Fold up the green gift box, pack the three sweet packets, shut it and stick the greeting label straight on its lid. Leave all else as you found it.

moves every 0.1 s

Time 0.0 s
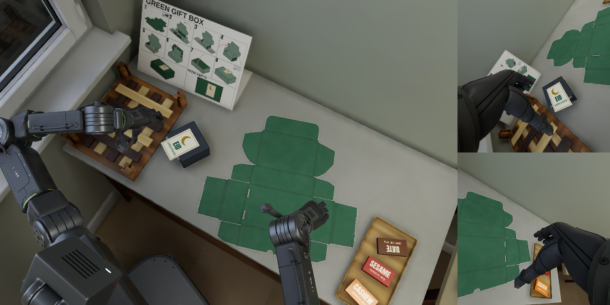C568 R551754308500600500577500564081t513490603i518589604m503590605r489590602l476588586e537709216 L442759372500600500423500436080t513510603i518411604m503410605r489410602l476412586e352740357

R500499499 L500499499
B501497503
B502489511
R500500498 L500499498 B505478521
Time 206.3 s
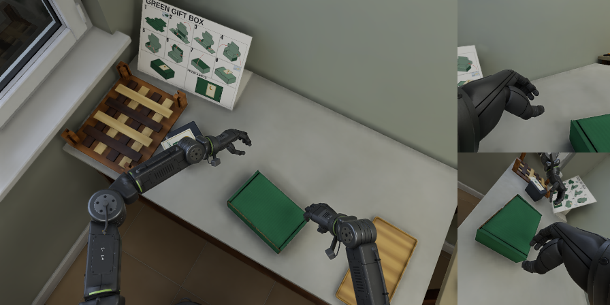C568 R566791311502600497435504576032t513517605i518562605m504562605r489563602l477564592e587757223 L515795375564575488450529419021t513477605i518444606m503444605r489443602l477442592e420758312

L484505512503493498500
L470508521506487495500
L459509528509484493500
L449507531512482492500
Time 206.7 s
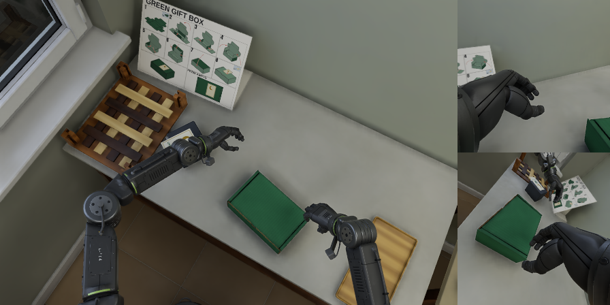C568 R566791311502600497435504576032t513517605i518562605m504562605r489563602l477564592e587757223 L507797381568573499461536415021t513477605i518444606m503444605r489443602l477442592e415760311

L444503530514482491500
L441499525516484491500
L440494521517487491500
L441490515518490492500
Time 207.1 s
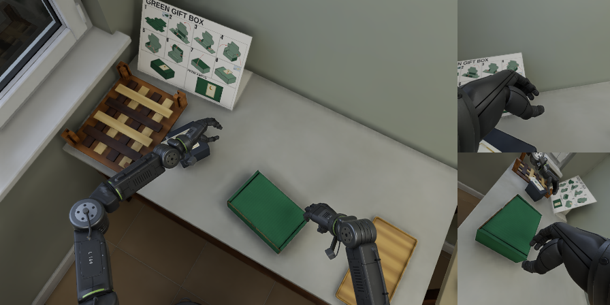C568 R566791311502600497435504576032t513517605i518562605m504562605r489563602l477564592e587757223 L490797391573564523480553417021t513477605i518444606m503444605r489443602l477442592e404769306

L441487510518492494500e481566468
L439485505518495496500e488563465
L436482497520498497500e492557464
L435482489522503500500e494548466
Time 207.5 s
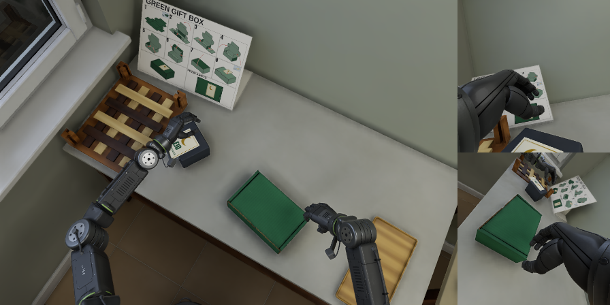C568 R566791311502600497435504576032t513517605i518562605m504562605r489563602l477564592e587757223 L471793393575554539488569428021t513477605i518444606m503444605r489443602l477442592e398788296

L437482480522507503500
L444484474520511507500
L454488469516514510500
L462493468512516513500
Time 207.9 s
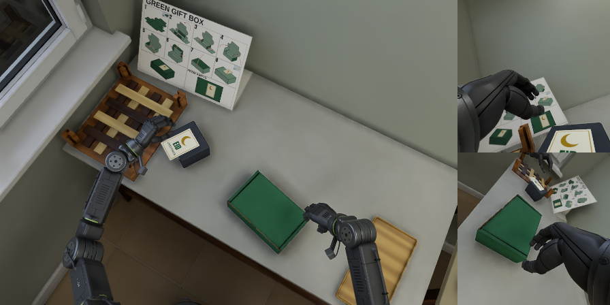C568 R566791311502600497435504576032t513517605i518562605m504562605r489563602l477564592e587757223 L452788387575550543477581447021t513477605i518444606m503444605r489443602l477442592e393796287

L469497468508516516500
L473501468505516518500
L475504470502515520500
L478506473500514520500e473474495
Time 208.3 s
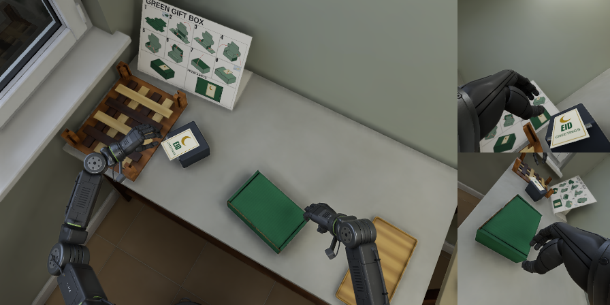C568 R566791311502600497435504576032t513517605i518562605m504562605r489563602l477564592e587757223 L443788378572559536457579457021t513477605i518444606m503444605r489443602l477442592e384792283

L482506478499511517500
L487505484498508513500
L493503490
hold
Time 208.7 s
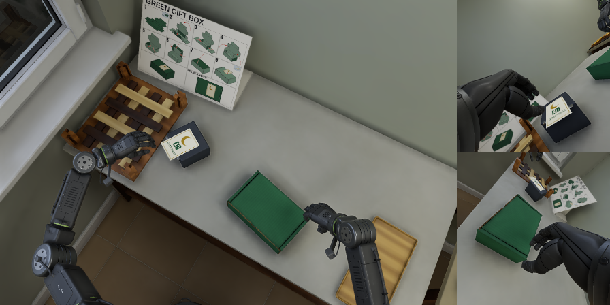C568 R566791311502600497435504576032t513517605i518562605m504562605r489563602l477564592e587757223 L437790371563572527438569463021t513477605i518444606m503444605r489443602l477442592e378786281

hold
L500499498
hold
L500500498
L502510500
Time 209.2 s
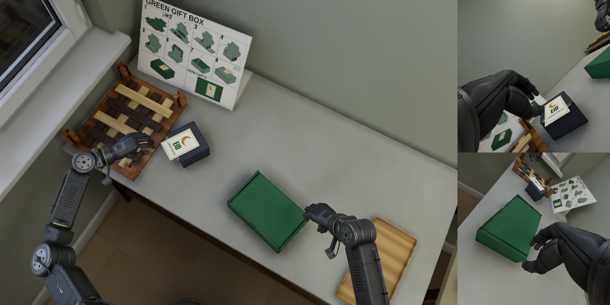C568 R566791311502600497435504576032t513517605i518562605m504562605r489563602l477564592e587757223 L437791371563573527437568463021t513477605i518444606m503444605r489443602l477442592e377785281

L505523502
L510539505
L514551508501501500500
L518547510
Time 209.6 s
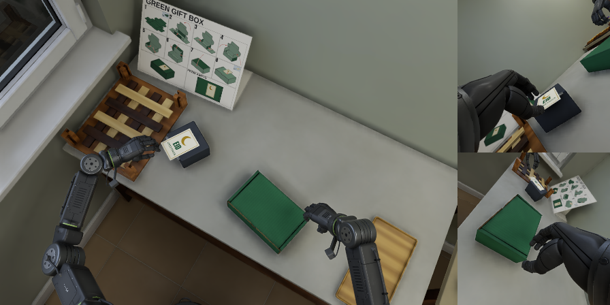C568 R566791311502600497435504576032t513517605i518562605m504562605r489563602l477564592e587757223 L440803373563573526437568463021t513477605i518444606m503444605r489443602l477442592e382791282

L521533511
L523517511
L523506510
L518501508
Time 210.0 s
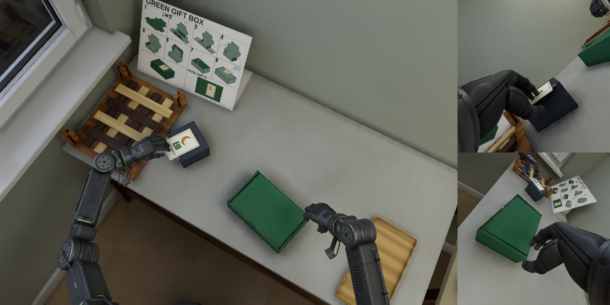C568 R566791311502600497435504576032t513517605i518562605m504562605r489563602l477564592e587757223 L447810377564573526437569464021t513477605i518444606m503444605r489443602l477442592e391795286

L512499505
hold
hold
hold
Lt500498500i500503500m500502500r500502500l500502500
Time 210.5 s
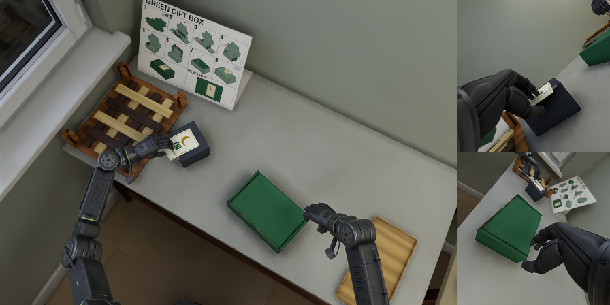C568 R566791311502600497435504576032t513517605i518562605m504562605r489563602l477564592e587757223 L449810378563573527437568464020t513477605i518444606m503444605r489443602l477442592e393795288

Lt500494500i500506500m500506500r500506500l500506500
Li500506500
Lt500494500i500506500m500506500r500506500l500506500
Lt500495500i500506500m500501500r500506500l500506500
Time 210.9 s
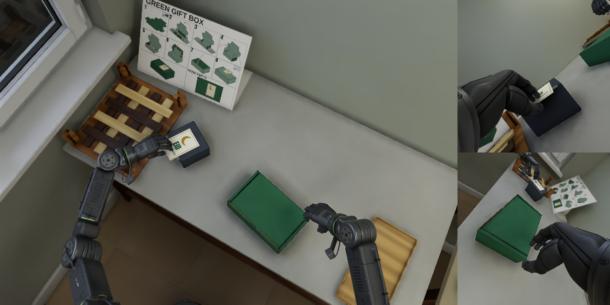C568 R566791311502600497435504576032t513517605i518562605m504562605r489563602l477564592e587757223 L449810378563573527437569464011t513473605i518450606m503448606r489449602l477448592e393795288

Lt500494500i500506500r500506500l500506500
Lt500496499i500503499m501504498r500507500l500506500
Lt501490497i499505498m501505499r501503499
Lr501504498
